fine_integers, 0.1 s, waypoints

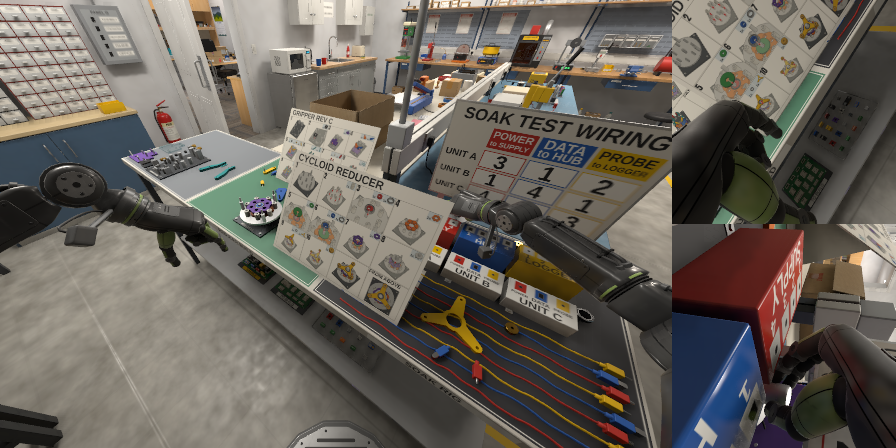R 677 -399 951, 67 -41 -62, 56 82 6, 17, tips 15 30 124, 24 61 125, 6 63 126, -10 41 57, -21 40 52. L 435 302 1022, 0 0 -100, -43 90 0, 57, tips 15 2 124, 15 -96 125, 6 -43 74, -10 -40 66, -21 -39 60. Base. Head 0 41. Camera 107 0 1402, 75 0 -66, 0 -100 0
67720,-39853,95120,6959,21405,-2603,1656,1547,3042,12422,2389,6086,12495,596,6309,12553,-991,4055,5728,-2113,4008,5197,43533,30165,102191,-6899,30602,-22,5671,1480,205,12432,1464,-9594,12520,632,-4339,7422,-965,-4008,6609,-2133,-3922,5989,0,0,0,10,7213

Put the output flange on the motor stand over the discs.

67070,-39282,96896,6963,21400,-2594,203,1647,4942,11722,2287,5382,12278,596,5309,12053,-1013,4277,5586,-2085,4074,5111,43547,30127,102239,-6951,30529,-49,5728,1467,204,12429,1467,-9609,12518,633,-4380,7390,-966,-4013,6591,-2114,-3923,5992,-33,2,-7,28,7201
